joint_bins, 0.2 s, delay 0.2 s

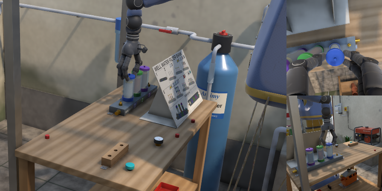R joints 89 46 -108 91 -72 -1 58, 798 -358 170, 0 0 -100, 23 97 0, 48, tips 0 -35 176, 15 36 178, -15 36 178. Torso joints 882. Base. Camera -21 1427 798, 36 -87 -35, -91 -41 8

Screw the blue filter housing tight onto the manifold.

125 128 134 128 123 126 202 57 128 128 128 128 128 128 128 128 128 127 128 128 128
